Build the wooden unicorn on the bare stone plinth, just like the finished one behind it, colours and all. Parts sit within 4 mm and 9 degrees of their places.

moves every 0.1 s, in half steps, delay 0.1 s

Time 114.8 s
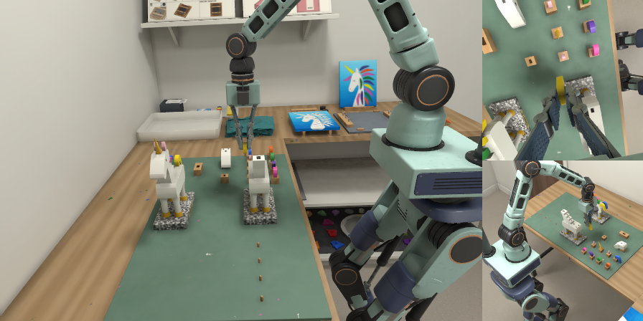C524 R500585483498600498600502498011e569462458

R538486460503500497500
R526504471
R513516484
R504520494
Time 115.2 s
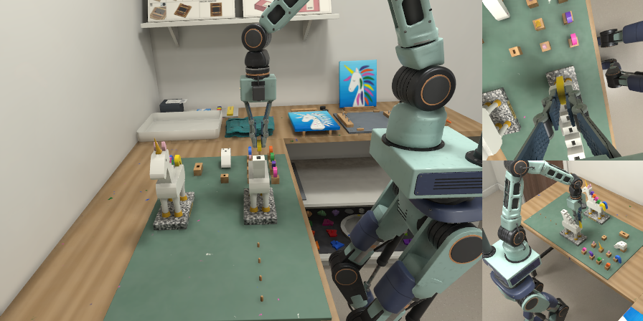C524 R508583474499600500600501498011e575459455

R502516499
hold
hold
hold
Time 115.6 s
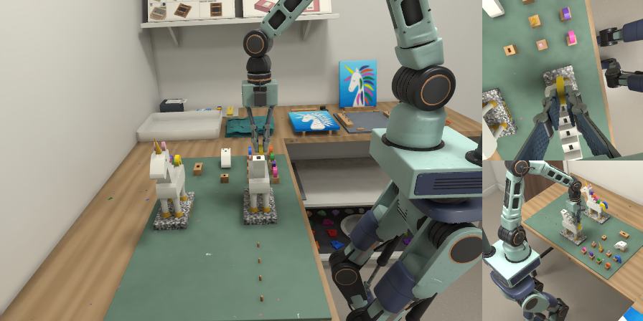C524 R508585474499600500600501498011e574460455

R500502500
R500506500
R500508500
R500510500
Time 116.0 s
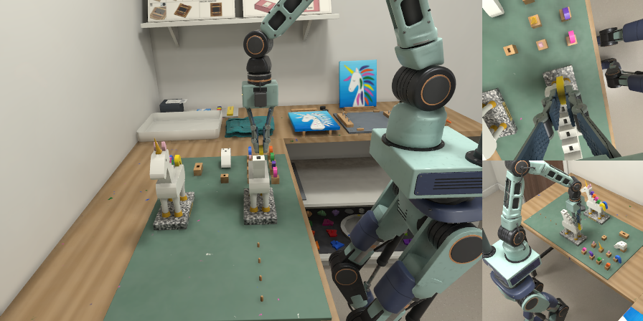C524 R508586474500600500600500498011e573460455

R500510500
R500508500
R500508500
R500508500
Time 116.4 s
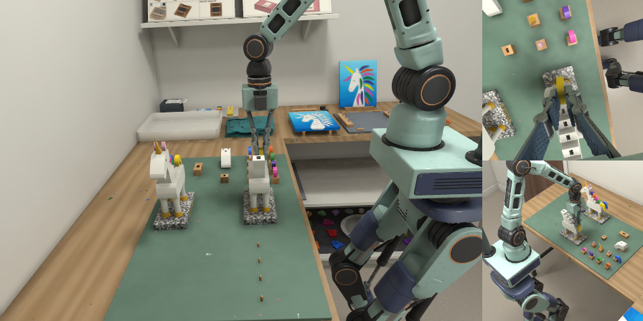C524 R508588474499600500600501498011e572461455

R500510500
R500510500
hold
R500502500
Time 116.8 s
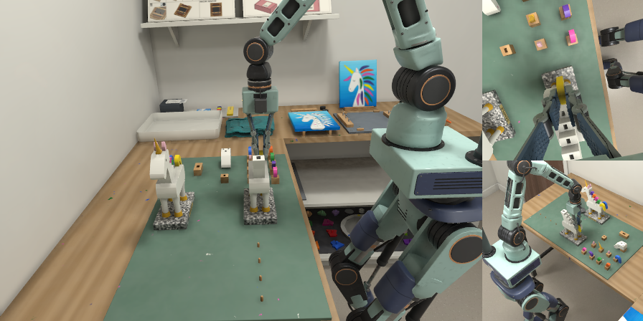C524 R508590474499600500600501498011e570461455

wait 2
R500502500500500500540
R500502500500500500540
R500500500500500500540
hold
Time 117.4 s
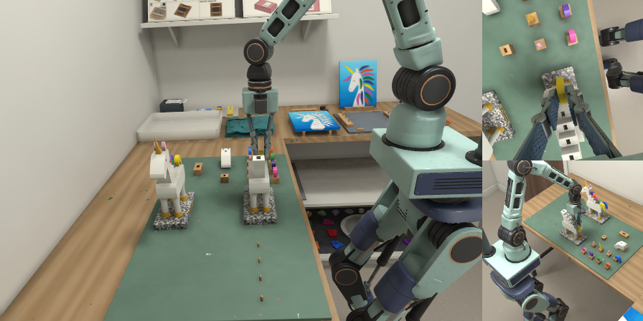C524 R508590474499600499600501498028e570461455

hold
hold
R498494501
R499482503501498502500
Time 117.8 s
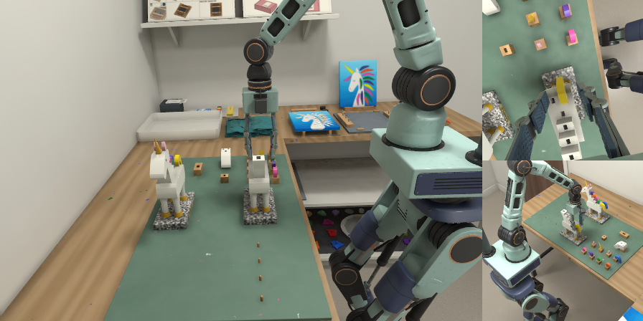C524 R508589474499600499600501498053e571461455

R499476513501492502500
R500480528500482500500
R495488544498472501500
R493496560498462501500
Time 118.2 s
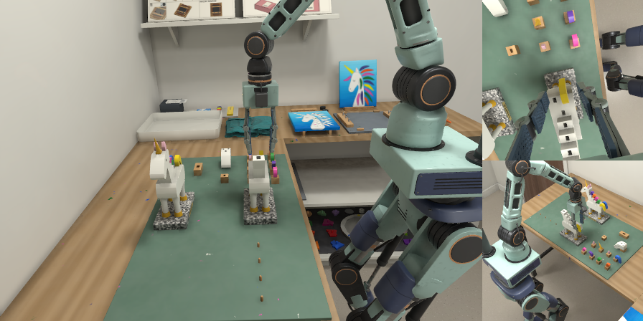C524 R508585480498600499599502511053e573460458

R494502569501458502500
R492506571501456502500
R492510571499456503500
R492512569499456503500
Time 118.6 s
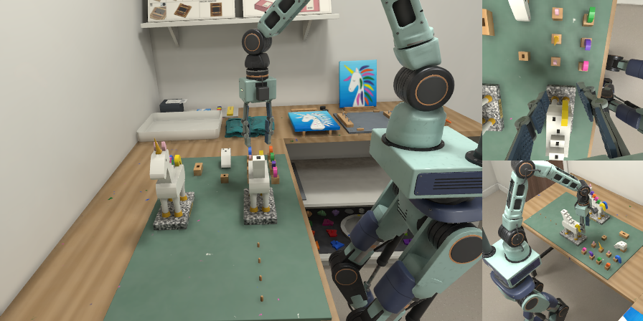C524 R506586493498600499592503538053e569462465

R492512569501456502500
R492514571501456502500
R492516571499456503500
R492514569499456503500
